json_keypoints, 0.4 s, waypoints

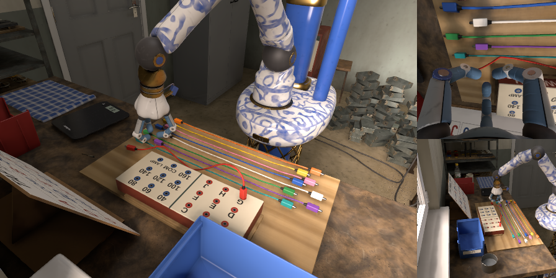R 497 -200 74, -5 -15 -99, 52 84 -15, 22, tips 0 -19 132, 17 10 133, -16 10 133. Base. Camera 968 263 521, -71 -41 -58, -52 85 3
{"arm": {"points": [502.2, -182.5, 192.4, 485.7, -218.1, 77.0, 507.5, -182.7, 70.7], "thumb": [0.0, -18.7, 132.5], "index": [16.7, 9.6, 132.6], "middle": [-16.5, 9.7, 132.5]}, "base": [0.0, 0.0, 0.000]}

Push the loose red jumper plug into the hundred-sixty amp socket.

{"arm": {"points": [518.6, -174.7, 183.2, 504.8, -239.8, 81.5, 515.1, -206.6, 66.0], "thumb": [0.0, -17.8, 132.8], "index": [14.0, 8.2, 132.1], "middle": [-14.6, 8.1, 132.5]}, "base": [0.1, 0.3, 0.000]}
